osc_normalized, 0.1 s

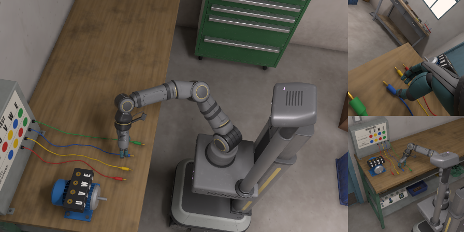R 486 154 53, 0 0 -100, -5 100 0, 23, tips 13 21 105, 20 57 106, 5 57 105. Base. Camera 318 751 1285, -1 -55 -84, -99 -12 9

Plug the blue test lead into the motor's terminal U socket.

[0.000, 0.000, -0.048, 0.000, 0.000, 0.000, 0.43, 0.000, 0.000, 0.000, 0.000, 0.000, 0.000, 0.000, 0.000, 0.000, 0.000, 0.000, 0.000]
